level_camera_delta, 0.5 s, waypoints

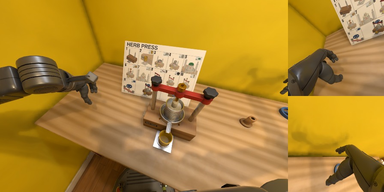R 702 344 359, -1 100 -1, 79 1 61, 96, tips 15 -12 123, 24 105 125, 7 106 126, -10 40 66, -21 39 60. L -234 345 297, -1 100 0, 8 0 -100, 52, tips 15 -13 125, 24 -80 126, 7 -80 125, -10 -40 66, -22 -40 60. Base. Head -5 45. Camera 488, 0 76 65, 100 0 0

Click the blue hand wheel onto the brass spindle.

R596551436500499499500t500500500i500501499m500500500r500500500l501500498 L500500500500500500500t500500500i500500500m500500500r500500500l500500499 B500500500 E499500
